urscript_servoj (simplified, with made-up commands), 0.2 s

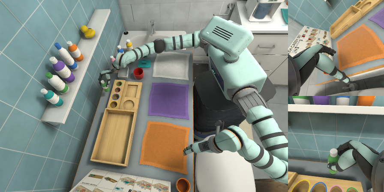R joints 94 36 -40 57 60 -69 104, 830 -116 920, 38 56 -73, 83 -56 0, 28, tips 13 17 104, 18 57 105, 4 58 105. L joints -11 86 61 133 119 -102 70, 415 378 942, 0 0 -100, -100 0 0, 81, tips 13 10 103, 18 -89 104, 3 -89 105. Torso joints 100. Base. Camera 588 478 1693, 1 -50 -86, -98 18 -11
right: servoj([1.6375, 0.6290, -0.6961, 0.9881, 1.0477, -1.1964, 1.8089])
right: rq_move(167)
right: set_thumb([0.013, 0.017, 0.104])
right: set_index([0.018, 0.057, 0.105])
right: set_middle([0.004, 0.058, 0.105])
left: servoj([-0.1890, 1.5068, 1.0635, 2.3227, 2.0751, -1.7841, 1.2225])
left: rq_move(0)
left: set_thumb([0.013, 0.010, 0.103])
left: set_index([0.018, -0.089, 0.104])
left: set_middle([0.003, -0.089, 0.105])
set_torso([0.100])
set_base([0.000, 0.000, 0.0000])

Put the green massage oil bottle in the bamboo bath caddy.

right: servoj([1.5727, 0.7138, -0.6894, 1.1712, 1.0768, -1.2724, 1.8965])
right: rq_move(215)
right: set_thumb([0.014, 0.031, 0.101])
right: set_index([0.018, 0.049, 0.103])
right: set_middle([0.004, 0.052, 0.103])
left: servoj([-0.1891, 1.5057, 1.0618, 2.3231, 2.0731, -1.7834, 1.2217])
set_base([0.000, 0.000, 0.0002])
